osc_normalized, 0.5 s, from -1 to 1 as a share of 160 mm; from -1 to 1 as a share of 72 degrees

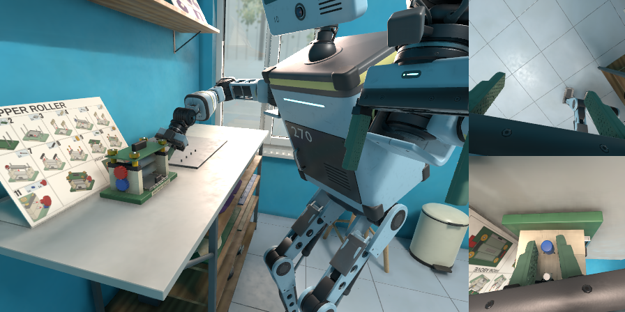R 516 -328 54, 57 45 -69, -75 63 -22, 27. L 350 395 267, 19 8 -98, 1 -100 -8, 110. Base. Camera 633 557 370, -40 -86 -32, -91 41 4

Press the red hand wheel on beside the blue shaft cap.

[-0.204, -0.203, 0.478, 0.000, 0.000, 0.000, 0.52, 0.000, 0.000, 0.000, 0.000, 0.000, 0.000, -1.00, 0.000, 0.000, 0.000]
